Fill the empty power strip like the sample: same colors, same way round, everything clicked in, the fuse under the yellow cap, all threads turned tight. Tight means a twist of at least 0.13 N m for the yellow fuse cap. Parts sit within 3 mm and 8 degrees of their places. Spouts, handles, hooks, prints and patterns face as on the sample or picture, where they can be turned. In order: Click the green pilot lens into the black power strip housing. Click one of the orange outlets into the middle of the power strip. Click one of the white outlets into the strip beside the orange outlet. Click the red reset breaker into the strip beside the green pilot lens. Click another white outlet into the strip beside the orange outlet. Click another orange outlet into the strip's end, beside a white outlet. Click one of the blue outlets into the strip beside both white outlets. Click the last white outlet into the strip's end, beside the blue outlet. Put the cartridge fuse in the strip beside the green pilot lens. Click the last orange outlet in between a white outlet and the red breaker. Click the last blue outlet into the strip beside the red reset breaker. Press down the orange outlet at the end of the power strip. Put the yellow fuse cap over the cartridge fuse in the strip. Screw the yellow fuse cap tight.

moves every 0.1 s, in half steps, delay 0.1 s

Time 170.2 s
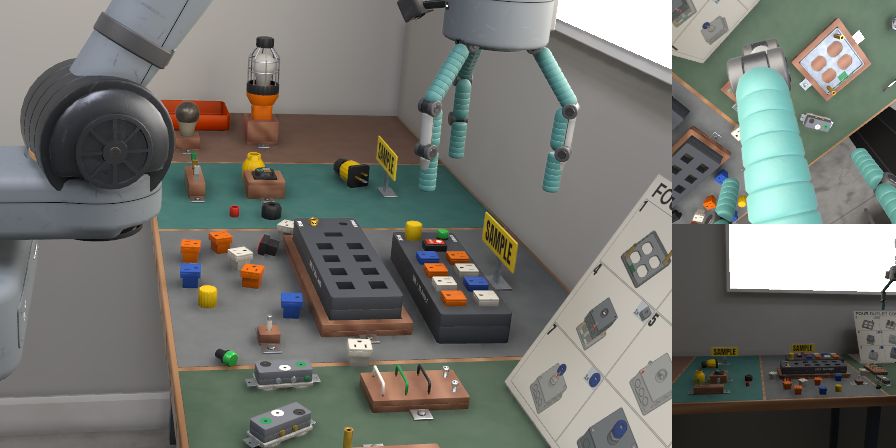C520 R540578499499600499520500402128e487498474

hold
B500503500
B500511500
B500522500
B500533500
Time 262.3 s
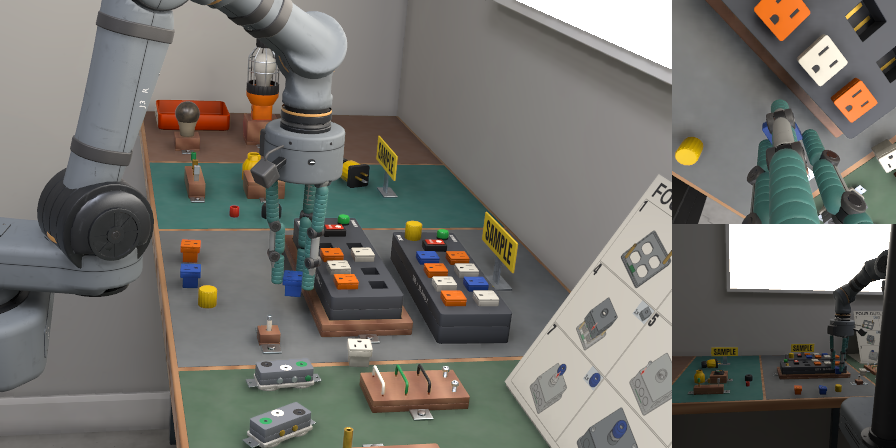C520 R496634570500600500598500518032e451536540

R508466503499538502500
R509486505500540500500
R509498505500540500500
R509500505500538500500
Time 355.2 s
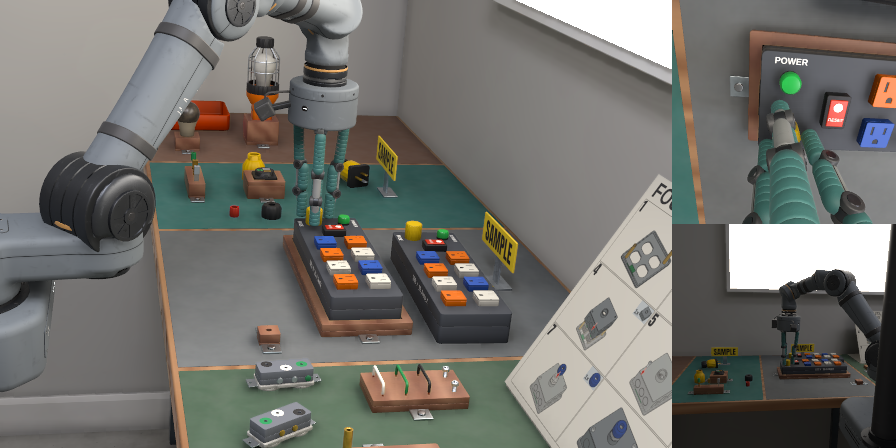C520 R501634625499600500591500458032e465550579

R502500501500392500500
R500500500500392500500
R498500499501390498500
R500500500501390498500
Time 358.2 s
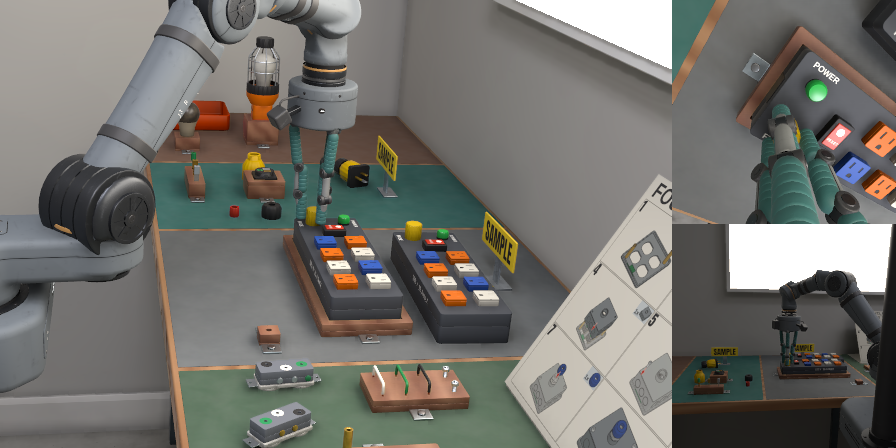C520 R501634625500600500600500490024e465551579

R502504501500612503500
R502504501500610503500
R502504501500610503500
R502504501500610503500
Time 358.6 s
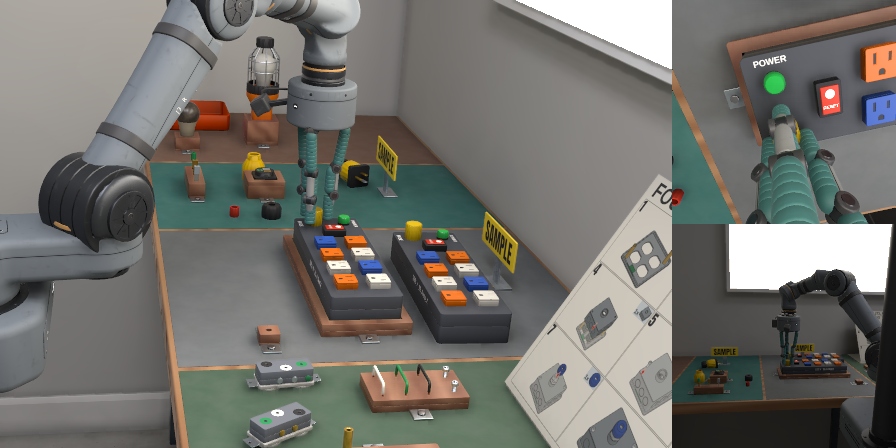C520 R501634625500600500560500420024e465550579

R502504501500612503500
R502504501502610501500
R502504501502610501500e504500498
R502504501502604501500
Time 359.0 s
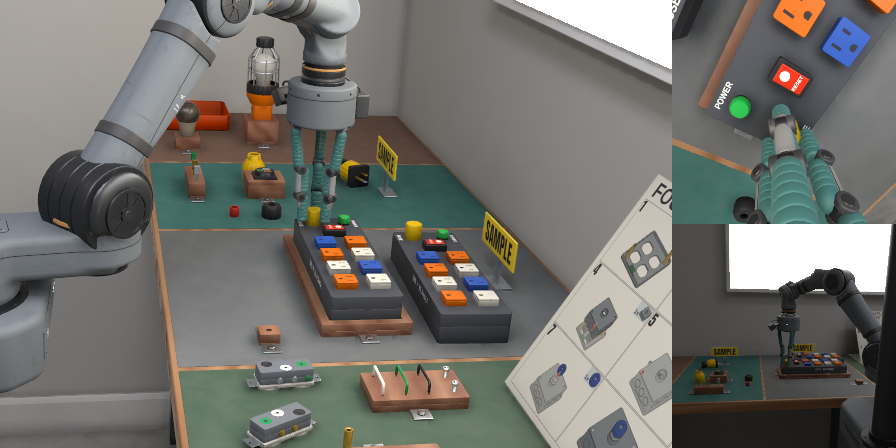C520 R501634625500600499483499401024e464550580

R503504500502568501500
R502504501500528500500
hold
hold
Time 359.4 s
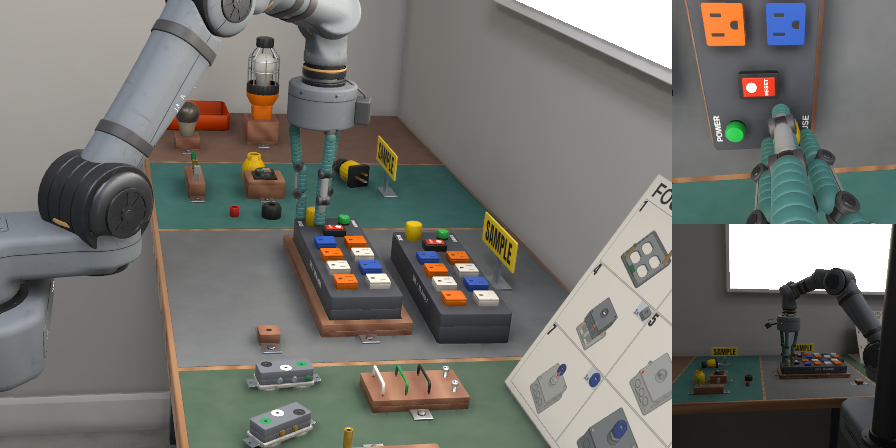C520 R501634625500600500441500419024e464549580

R502502501500530500500
R502502501499548502500
R502502501499542502500
R502502501500518500500
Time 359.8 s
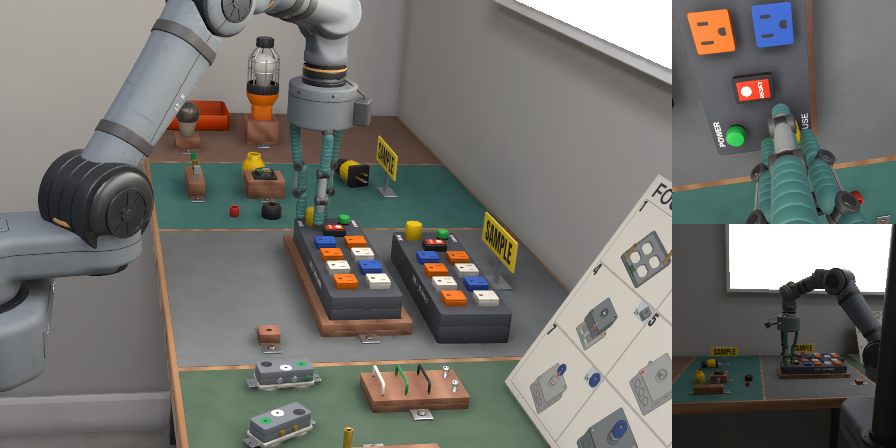C520 R501634625499600500429499430025e464550580

hold
hold
R502502501501504498510
R502502501501504498508
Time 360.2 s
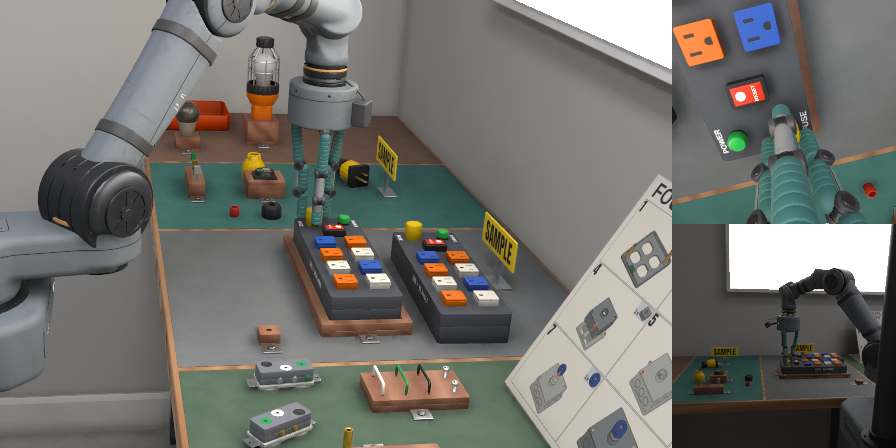C520 R501634625499600499425499434024e464550581

hold
R499502502
hold
hold
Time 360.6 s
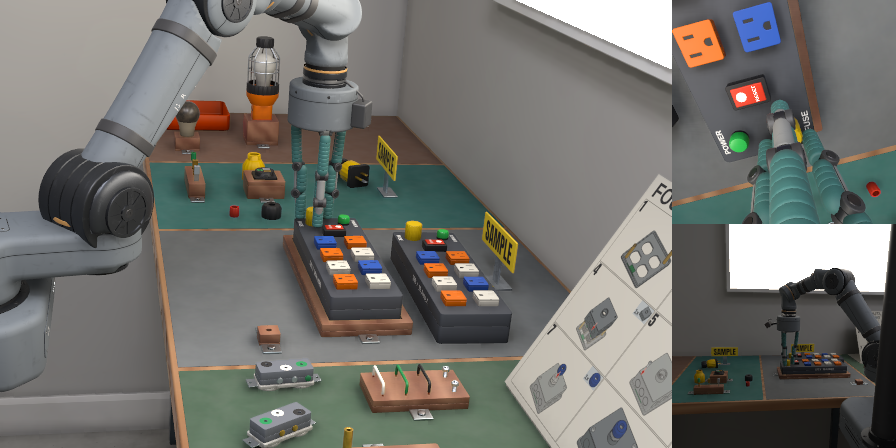C520 R501635625500600500423500436032e464549580

hold
R500492500
R500478500
R498460499
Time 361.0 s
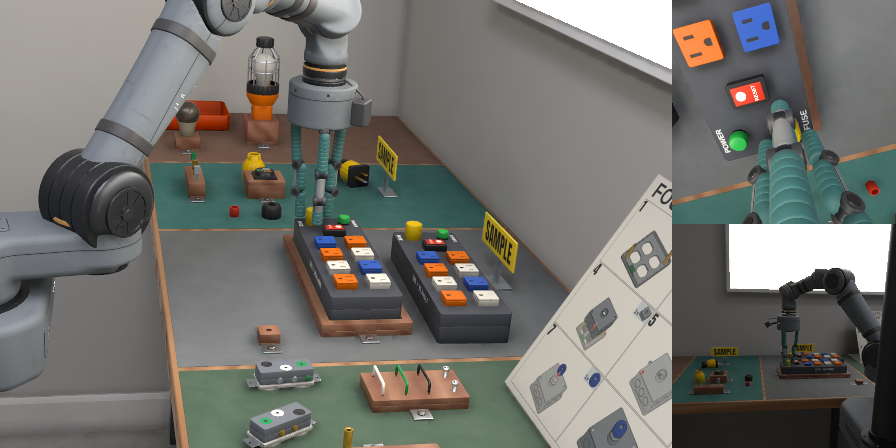C520 R501633625500600500423500436032e464549580

R495446496
R486434486
R473428476
R464434469
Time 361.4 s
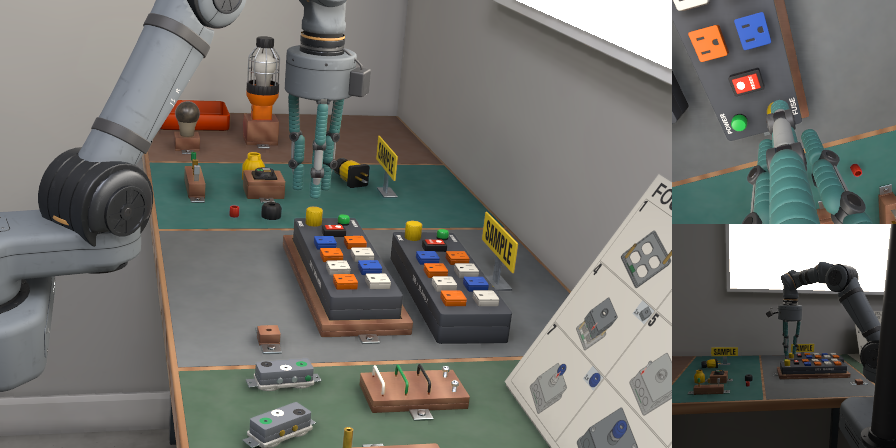C520 R499621623500600500423500436032e461546578

R458448467
R462466470
R471480475
R484490485
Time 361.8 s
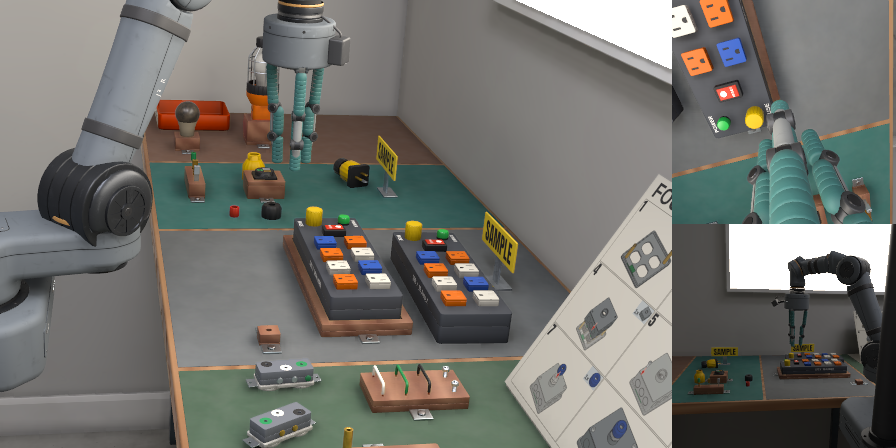C520 R491610617500600501423501436032e454541571

hold
hold
hold
hold
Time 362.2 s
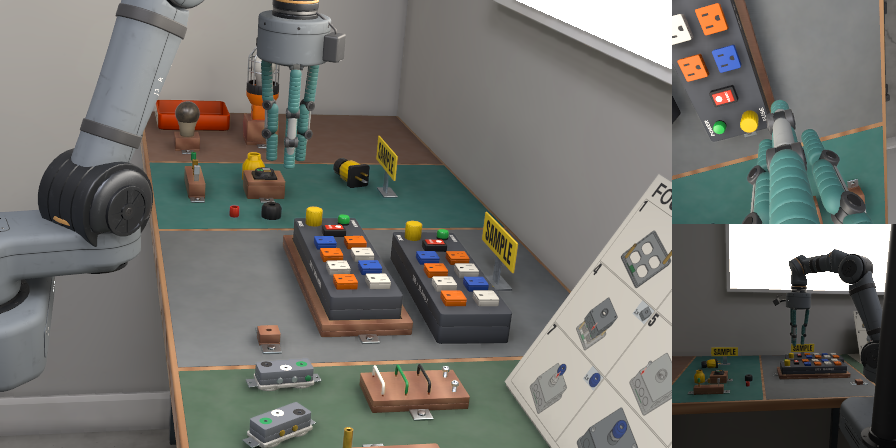C520 R490610616500600500423500436032e453540569

hold
hold
hold
hold
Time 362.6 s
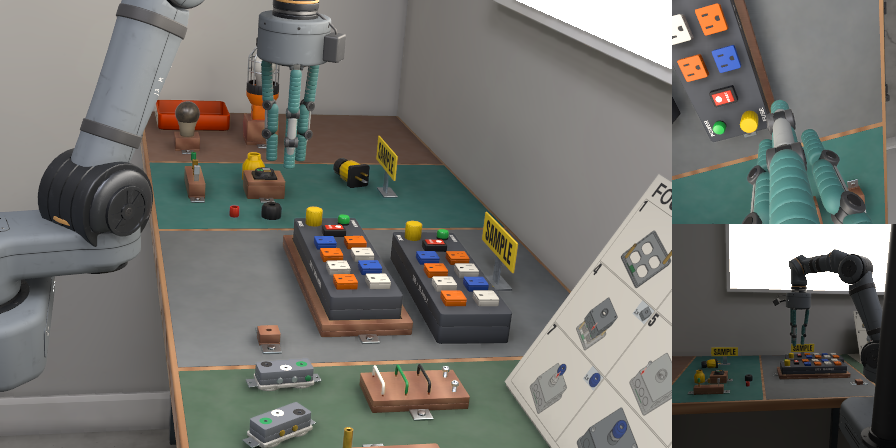C520 R490610616500600500423500436032e453540569

hold
hold
hold
hold
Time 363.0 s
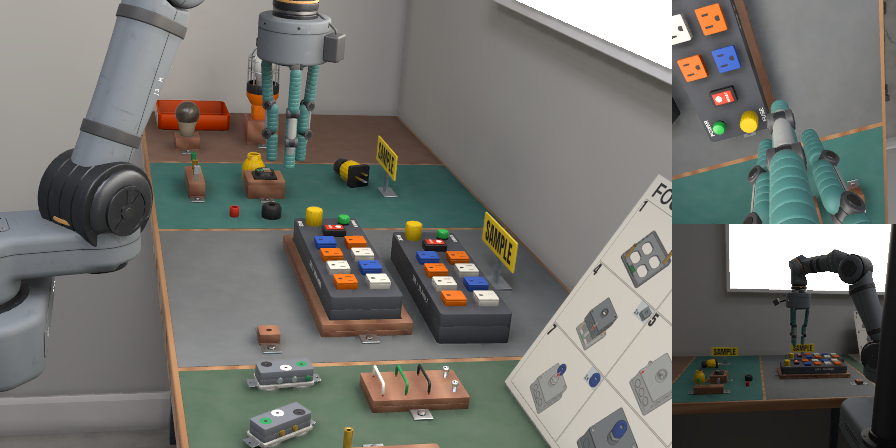C520 R489610616500600500423500436032e453540569

done
